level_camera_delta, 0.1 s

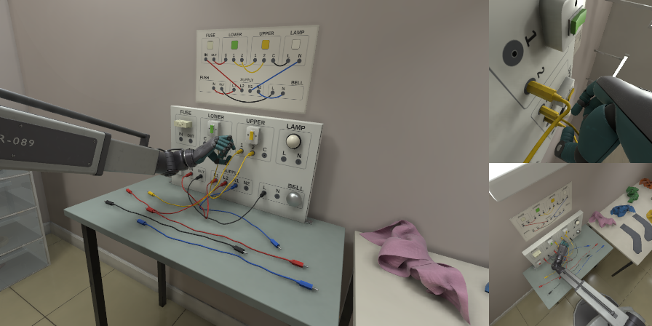R -18 199 753, 95 30 5, 30 -95 -6, 6, tips 17 30 104, 18 66 105, 7 35 83, -8 31 76, -18 32 67. Base. Camera 1191, 2 29 96, 100 -8 0

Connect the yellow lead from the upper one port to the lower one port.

R487491486500500500501t500499500i500500500m500501502r500501502l500501504
